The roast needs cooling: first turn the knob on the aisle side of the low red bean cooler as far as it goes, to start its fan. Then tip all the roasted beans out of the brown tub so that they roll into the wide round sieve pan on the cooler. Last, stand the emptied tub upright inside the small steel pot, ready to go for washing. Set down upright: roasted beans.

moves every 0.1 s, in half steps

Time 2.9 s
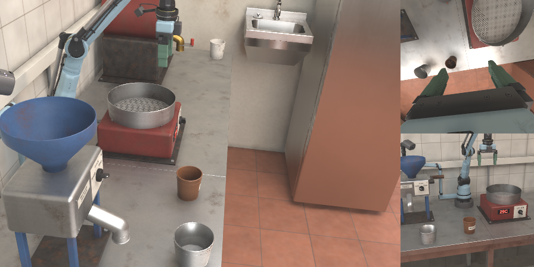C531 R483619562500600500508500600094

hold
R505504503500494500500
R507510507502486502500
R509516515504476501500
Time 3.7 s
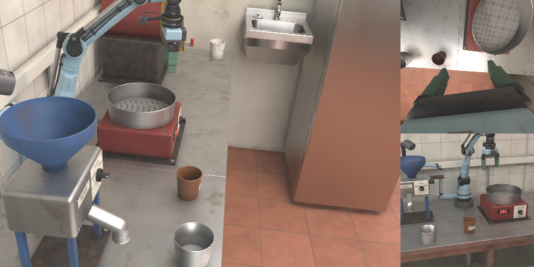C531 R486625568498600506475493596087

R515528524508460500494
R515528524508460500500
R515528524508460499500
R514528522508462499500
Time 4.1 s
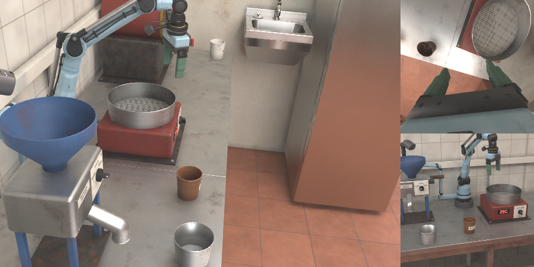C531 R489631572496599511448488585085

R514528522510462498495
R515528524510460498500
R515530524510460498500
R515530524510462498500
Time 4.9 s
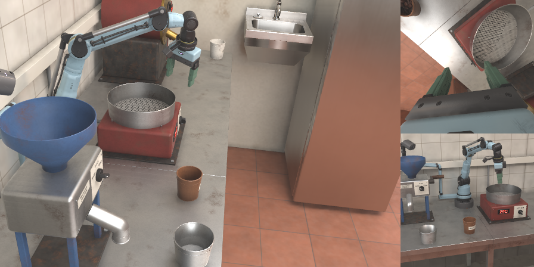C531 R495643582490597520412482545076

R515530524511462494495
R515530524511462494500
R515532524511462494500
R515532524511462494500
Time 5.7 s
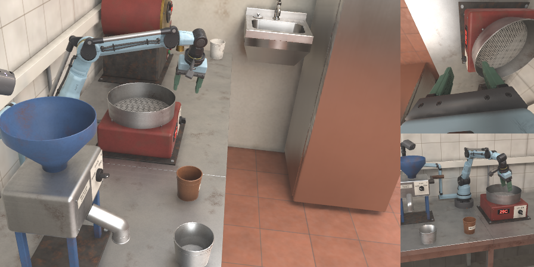C531 R500656591485594529401488489067

R513534524513462492496
R513534526513462492500
R513532524513464492500
R513534524515464491500
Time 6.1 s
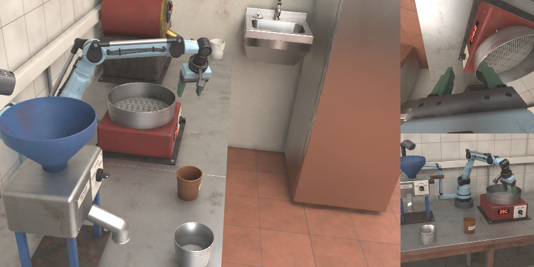C531 R503664597482592534408497460063

R513536526515462491495
R513536524514462489500
R511536524514464489500
R511536524514464489500
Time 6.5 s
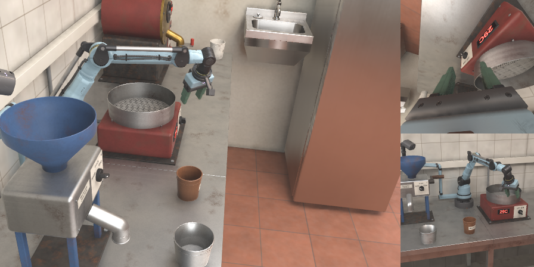C531 R506671602479590538422508437058

R511536526514464489496
R511534526514464487500
R511536526516464487500
R511538526516466487500
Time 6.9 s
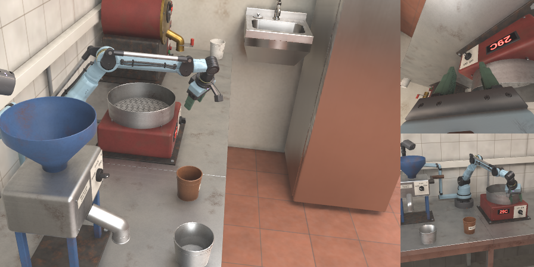C531 R508679608476587542442522421054

R509538525516466487495
R509538525516466487500
R509538525516464487500
R509538527516466487500
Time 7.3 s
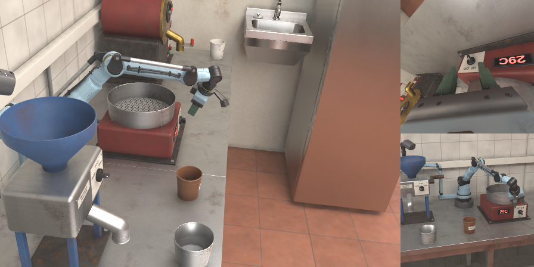C531 R510687613473585546466536413049

R507538527518466486500
R505540528518468486500
R501540526516468487500
R492536524512476490500
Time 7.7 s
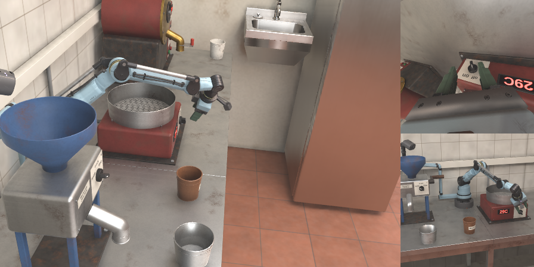C531 R510695619470582549490548413049

R480530522507488495500
R478520514502496498500
R487510507
R496502501500500500500
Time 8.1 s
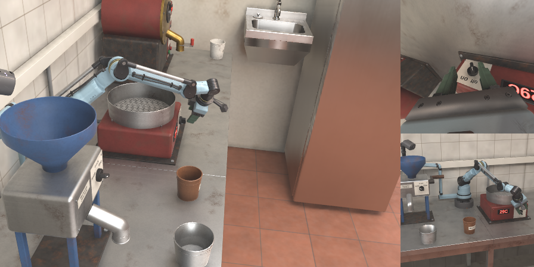C531 R507698621469582549494550414049

hold
hold
R492518501500500500482
R482534503500500500474
R476534504
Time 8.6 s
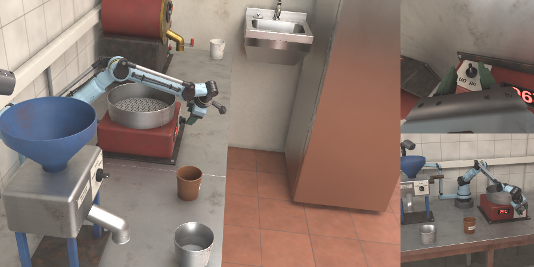C531 R505702622469581550494550414048

R476520504498500500464
R486508503491502498500
R494502503483502497500
R501498504473504495500
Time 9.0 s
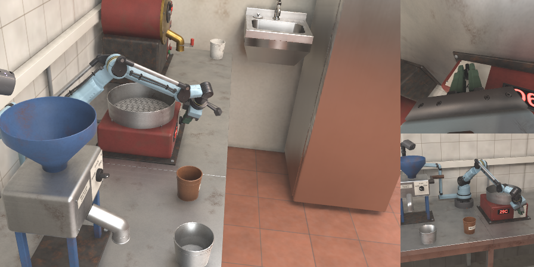C531 R502704622471584545493545411013

R501496506466504492500
R501496508462504491500
R500498508462504491500
R500498508462502491500
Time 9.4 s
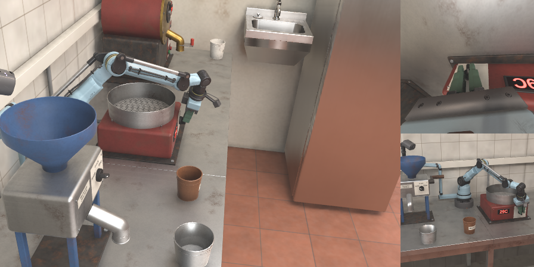C531 R502704623477595522493521402013

R500498510464502491500
R500500510464502491500
R500502510464500491500
R500502512464500491500
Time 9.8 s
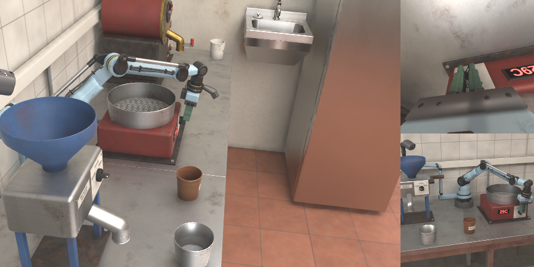C531 R502704623483599499492498400013

R500504512468498492500
R500504510476498492500
R500504512485498495500
R500504512493500497500
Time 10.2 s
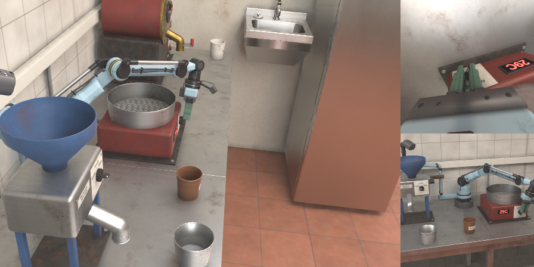C531 R503704624489597477493476403014

hold
hold
R511488514504498499513
R525470512506500497500
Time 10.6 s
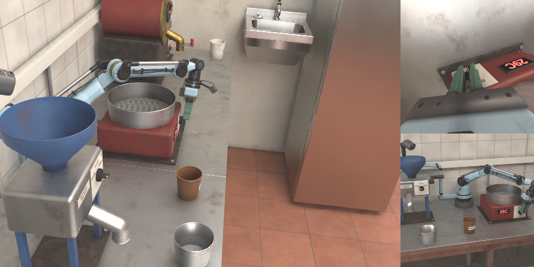C531 R503704624489596473492472404014

R536458487506504489500
R538458452504510479523
R534464420503512471500
R529470403502514465500
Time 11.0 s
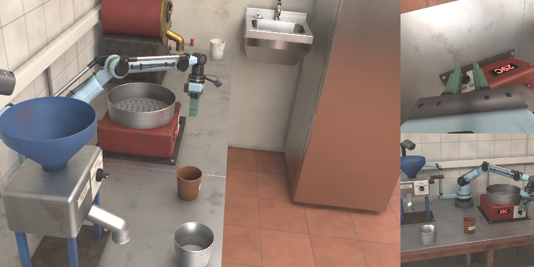C531 R510695616500597476484476404035

R523474396501514463500
R519478395499514464500
R514480392497514464500
R510484390497512464500
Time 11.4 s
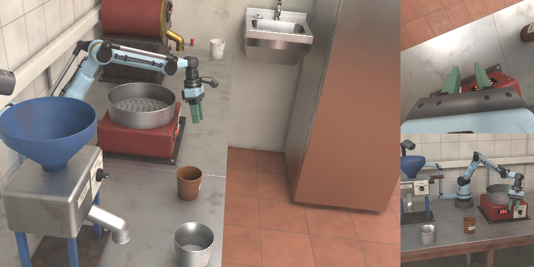C531 R514691595523594475469483406036

R508488391495510464500
R505490387493510463500
R502492390493508463500
R499492388493508463500
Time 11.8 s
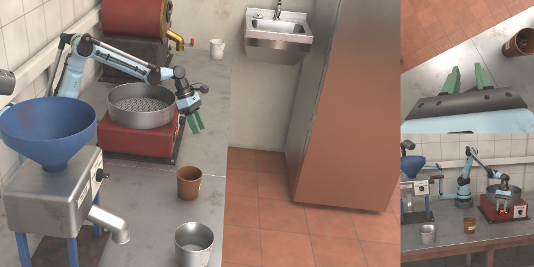C531 R516689572545584470459489409036

R497494389491506463500
R498494391489506463500
R498494391487504464500
R501494394486504466500
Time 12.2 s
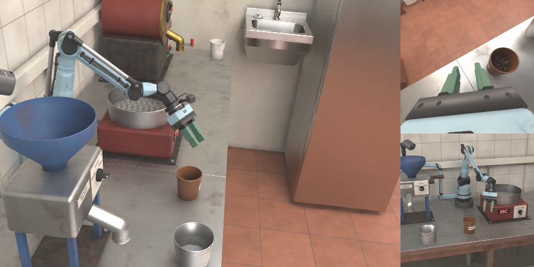C531 R516687552562570464454495411036

R502500402486502468500
R504508414487500472500
R505520442490500481500
R507530470
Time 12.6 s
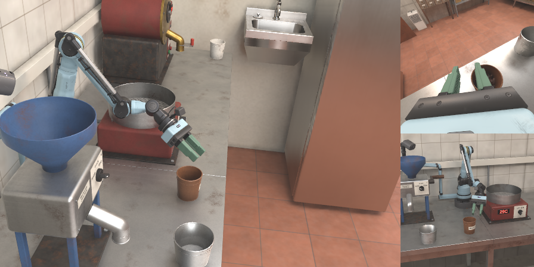C531 R516688533575552458453496412036

R504522489
R502510498
R500502500
hold
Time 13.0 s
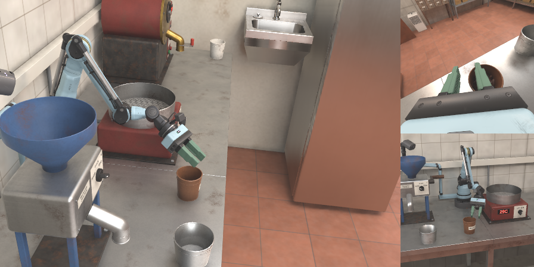C531 R517692530575550457453496412036

hold
R500516500500500500490
R498532502
R498536502
R498528502
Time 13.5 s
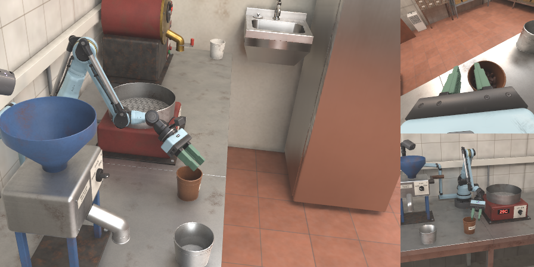C531 R517696530575550457453496412033

R500516500
hold
hold
R498500500500500500474
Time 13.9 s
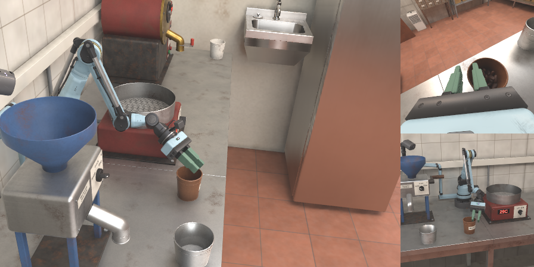C531 R517699531575550457453496412026

hold
hold
hold
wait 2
R498478502500502500500
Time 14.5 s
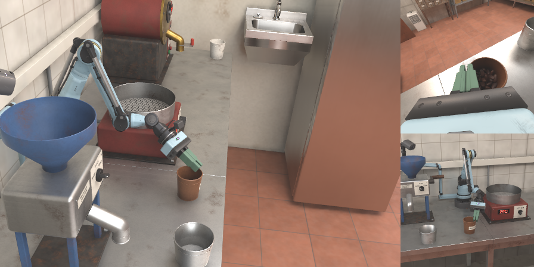C531 R516699531575550457453497412005

R496454509500506502500
R486434525501514506500
R477424541503522507500
R471414550506526509500
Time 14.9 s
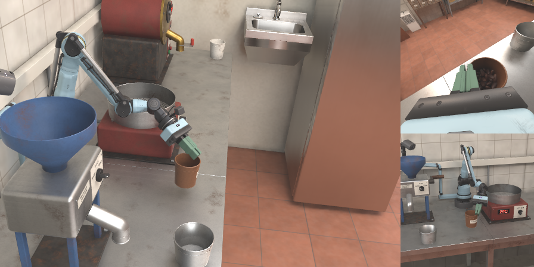C531 R514687535569553452445496417005

R469410553510528510500
R469410553512526512500
R470410555513526514500
R465412562515526515500
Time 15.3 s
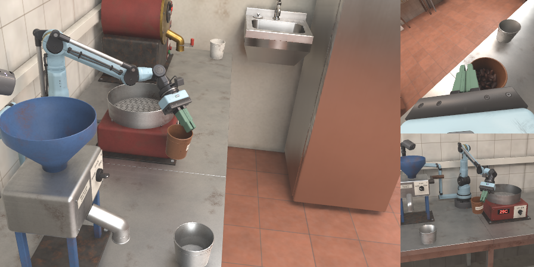C531 R507668546554563444430497428005

R463418564517526515500
R460426571519526517500
R457434575521526516500
R454448582523526516500
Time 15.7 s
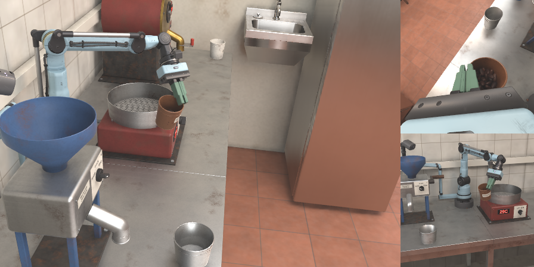C531 R499654559538574445420497440005

R453462584525526516500
R451476588527524515500
R450490591529524513500
R448506593529524513500
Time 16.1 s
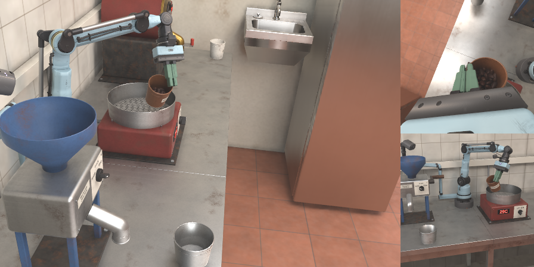C531 R488647578519588456410497457005

R449520595531524513500
R451536595530524511500
R451550595532522510500
R452562590532520508500
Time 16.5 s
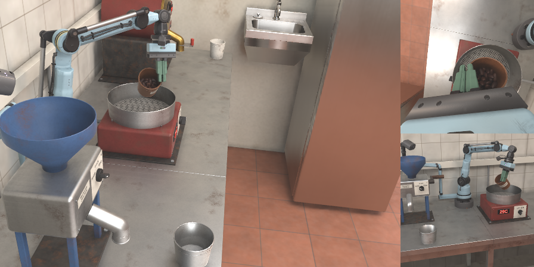C531 R477653596506596473404498472005

R456566581530520507500
R465560565525516505500
R476548547519512505500
R488528525511506502500
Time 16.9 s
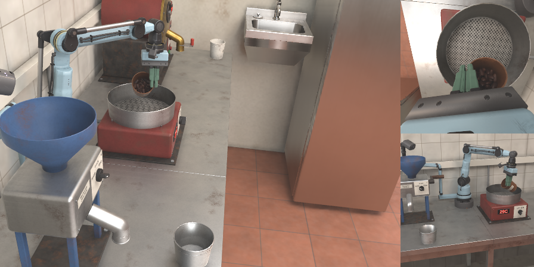C531 R470663609500599488402498482005

hold
R500502502
hold
hold
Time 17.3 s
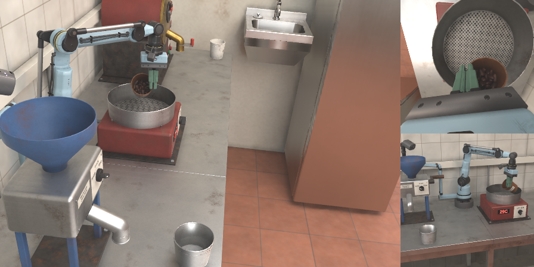C531 R469666611500600491401498484005

hold
hold
R500506498513500502500
R501512496525500503500
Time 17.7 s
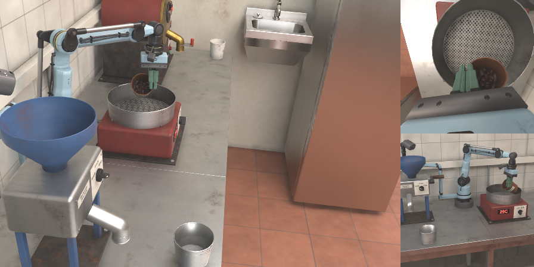C531 R469666611499600493401498483005

R500516492534500506500
R500516492538500505500
R500516490540500505500
R502512489540500505500
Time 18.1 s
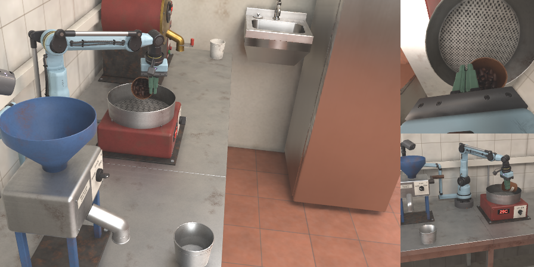C531 R469670609496598519401499483005

R502508489538500505500
R502504491540500505500
R500502490540500505500
R500500490540500505500
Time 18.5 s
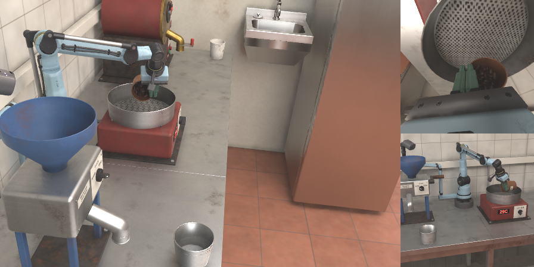C531 R469671607492589545401500483005

R500500490538500505500
R502500491538500505500
R502500491536500506500
R500500492532500506500
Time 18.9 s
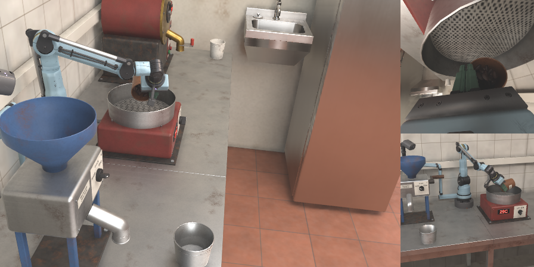C531 R470671605490573567401501483005

R500502492529500505500
R501502494527500503500
R501502494525500503500
R501502494525500503500
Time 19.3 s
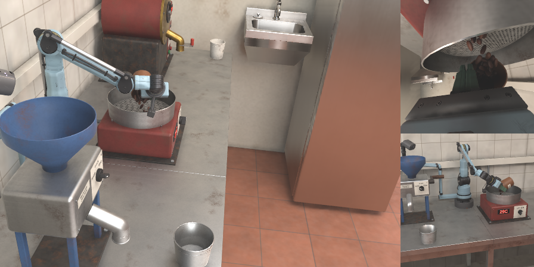C531 R470672604488558580401502483005

R501504494525500503500
R499504496525500503500
R499502496523500504500
R501500496521500504500
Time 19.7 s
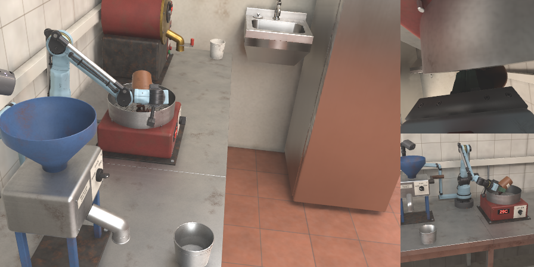C531 R470672603487545588401502484004

R501500496517498503500
R502502498513500502500
hold
hold
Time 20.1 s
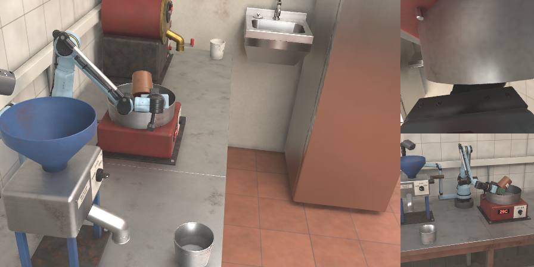C531 R470672602486534593401502484004

hold
hold
hold
R498500500
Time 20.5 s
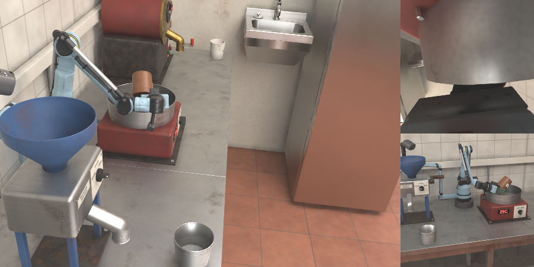C531 R470673602486534593401502484004

hold
hold
hold
R499492504492500500500
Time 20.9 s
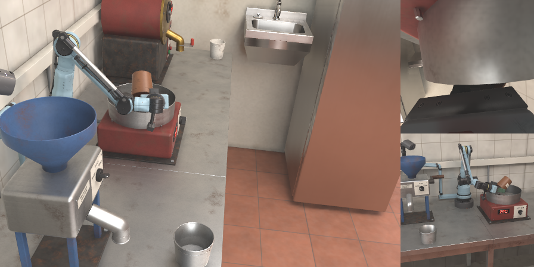C531 R470673602486534593401502484004

R498486509483500497500
R497478507473500497500
R502472500467500496500
R504470489462500495500
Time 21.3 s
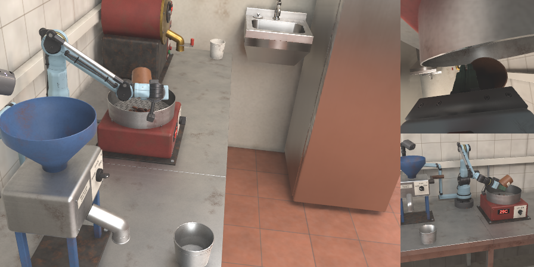C531 R470668603487550585401502484004

R508468478460500493500
R512470467460500495500
R517470458460500495500
R521474449460500495500
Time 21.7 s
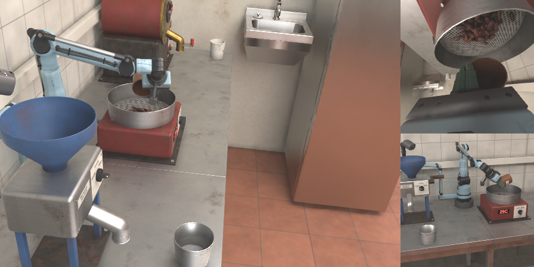C531 R472662597489573568401501483004

R523476441460500495500
R526480432460500495500
R529484425460500495500
R532488419460500495500
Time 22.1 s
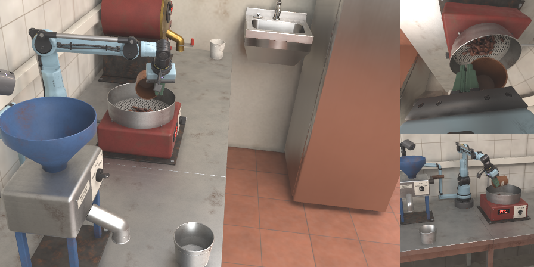C531 R477658584492589545401500483004

R534490410460500495500
R537494404460500495500
R540498397460500495500
R541502393460500493500
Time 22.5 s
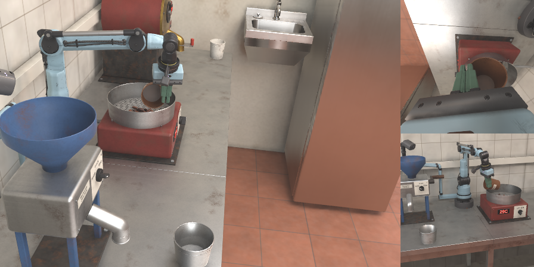C531 R485656564495598518401498483004

R542504386458500494500
R542508386460500495500
R545512382460500495500
R543516382462500495500
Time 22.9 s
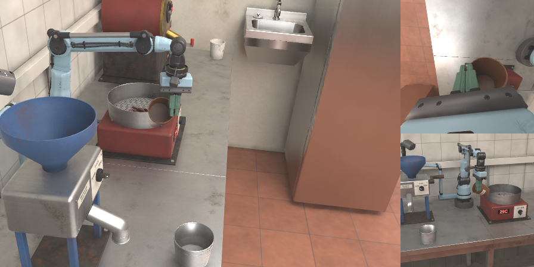C531 R493658541499600490401497484004

R543518382462500495500
R543520384462500495500
R543522384464500494500
R541524384464500494500
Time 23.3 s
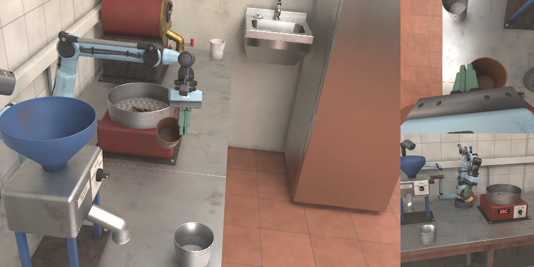C531 R502661517502594465401497484004

R541526384464500494500
R542526386464500494500
R542526386466500494500
R540526389467500496500
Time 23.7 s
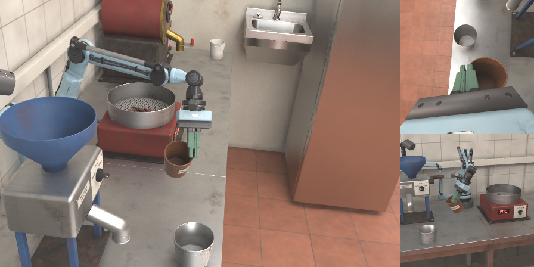C531 R510665496505584446401496485004

R540528387467500496500
R540528387466498494500
R538528387464498494500
R535526394467500496500
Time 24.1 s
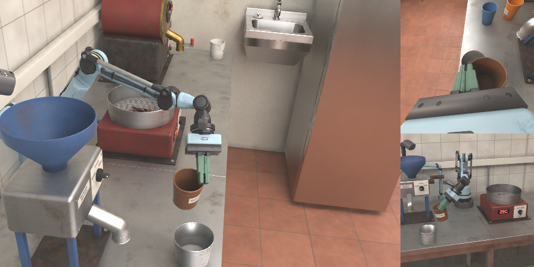C531 R518670473508569428401496486004

R533522404469500496500
R526518424475500495500
R518514446481498495500
R509508474
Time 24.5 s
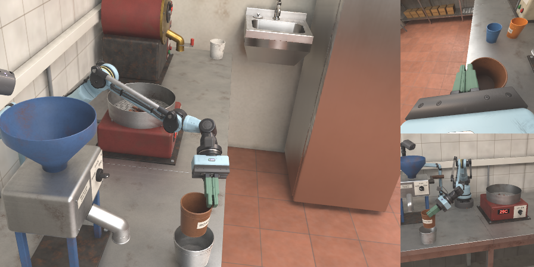C531 R524674455509552415401496487004

hold
hold
R500502500
hold
R500512500
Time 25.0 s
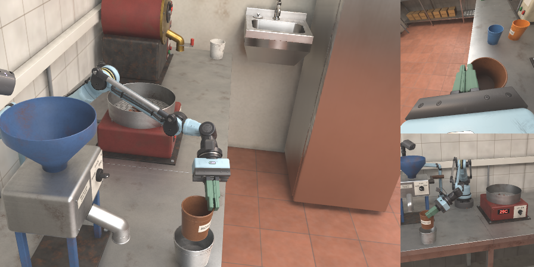C531 R525675453510550414401496486004

R500532500
R500556500
R500574500
R500578500
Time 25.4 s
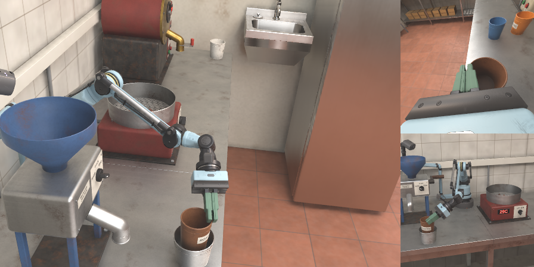C531 R525687453510550414401496486004

R500570500
R500556500
R500540500
R500522500
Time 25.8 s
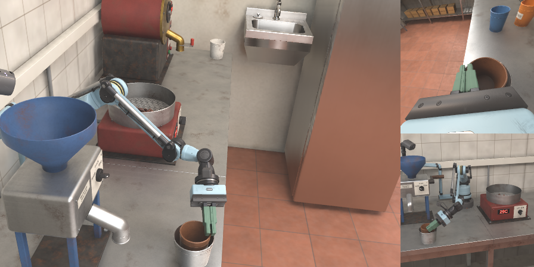C531 R525698453510550414401496486004

R500508500
hold
hold
R500500500
hold
hold
hold
R500500500500500500518
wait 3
